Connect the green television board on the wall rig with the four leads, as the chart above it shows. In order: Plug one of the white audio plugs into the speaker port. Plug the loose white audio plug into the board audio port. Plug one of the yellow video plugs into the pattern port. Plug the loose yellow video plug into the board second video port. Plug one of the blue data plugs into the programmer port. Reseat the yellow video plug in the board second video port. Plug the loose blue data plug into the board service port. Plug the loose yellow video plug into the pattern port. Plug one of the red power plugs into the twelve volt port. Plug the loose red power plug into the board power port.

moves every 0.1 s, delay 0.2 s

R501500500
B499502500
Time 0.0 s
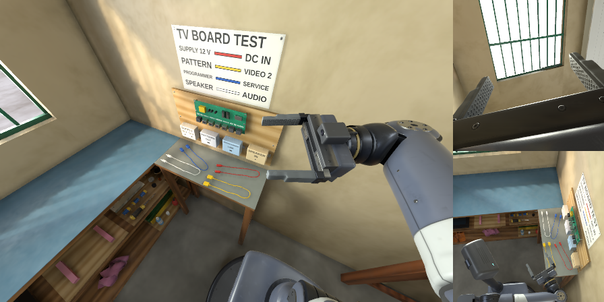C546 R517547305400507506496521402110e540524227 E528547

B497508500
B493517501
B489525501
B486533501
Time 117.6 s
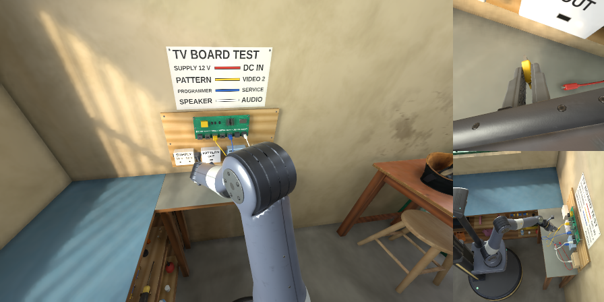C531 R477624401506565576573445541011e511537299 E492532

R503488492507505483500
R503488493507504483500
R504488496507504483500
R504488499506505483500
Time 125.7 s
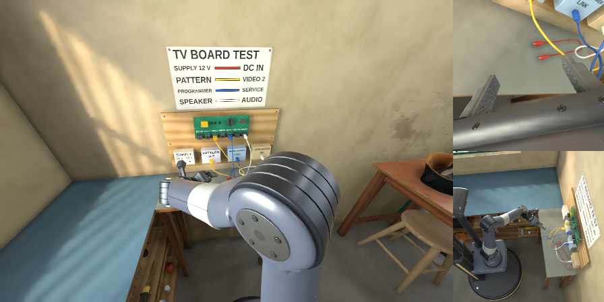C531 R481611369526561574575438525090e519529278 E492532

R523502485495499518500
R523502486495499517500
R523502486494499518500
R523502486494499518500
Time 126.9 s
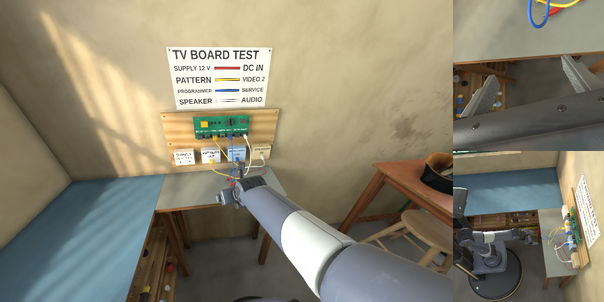C531 R503612355479576561594500534090e539529247 E492532

hold
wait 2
R500500501
R499501501
R499501501
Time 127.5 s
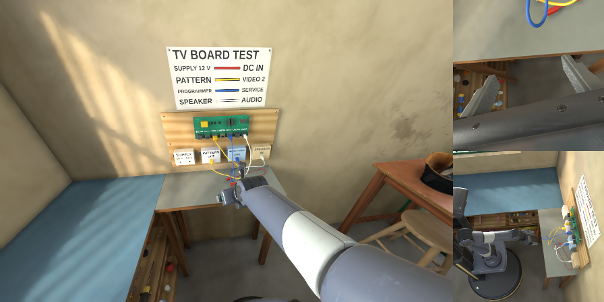C531 R503612355478577561594500534090e539529247 E492532

hold
hold
R502501501501499500460
R503502501501497500460
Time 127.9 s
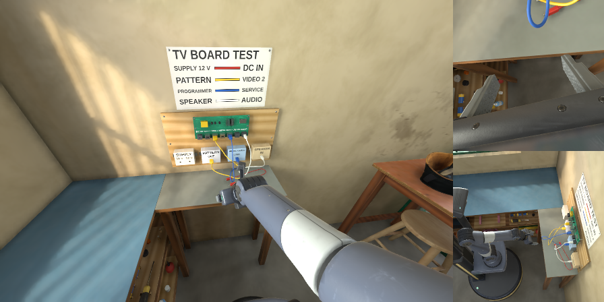C531 R503612355478577561594500534090e539529248 E492532

R504503501501495501460
R506505502501493501460
R508506503501491500460
R508507503502490500500
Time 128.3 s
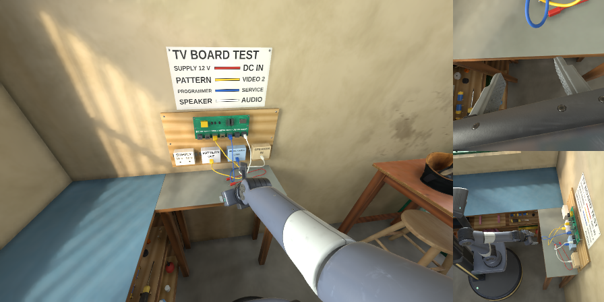C531 R504614356473575560591500540062e537529248 E492532

R508507503503489500500
R509507503503489500500
R511508503502488501500
R511509503502486501500
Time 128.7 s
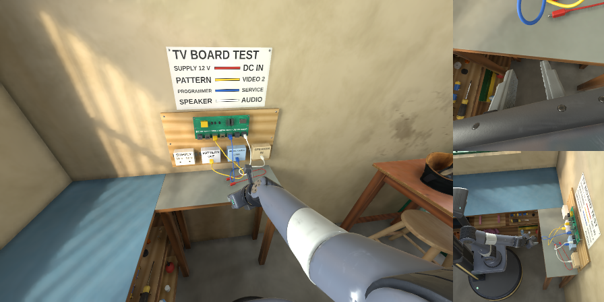C531 R508617357464573558584499554031e534528252 E492532

R512510505503484501500
R513511505504483501500
R515512504505482501500
R515512504505482500500
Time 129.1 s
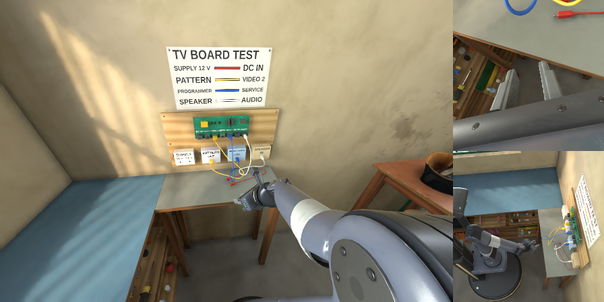C531 R513621359450570550570498572031e533527264 E492532

R514512507504482500500
R513512511503482501500
R511513517504481501500
R508512522504482501500
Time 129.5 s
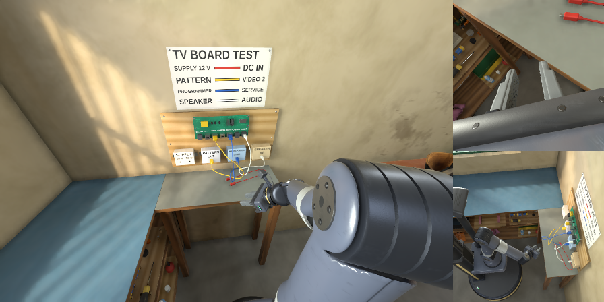C531 R519626362436566539548494588031e538529280 E492532

R506511526503483501500
R503509528503485501500
R499507531503488500500
R495503531502492500500
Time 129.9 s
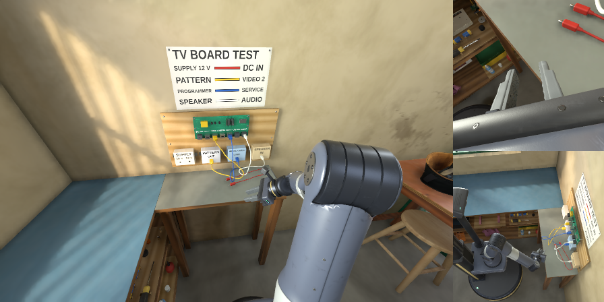C531 R521631373427563524524490597031e545535300 E492532

R490501532
R488499532
R488498530
R489498527
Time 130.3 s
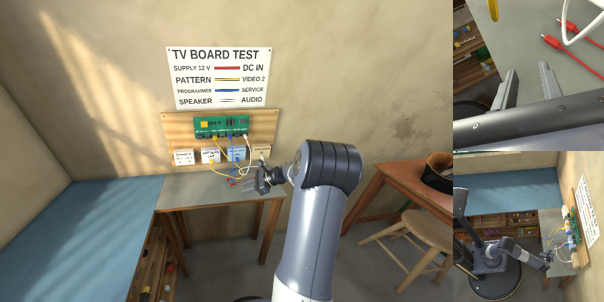C531 R518632387425563520516489598031e545541311 E492532

R491499519
R495499511
R498499505
hold
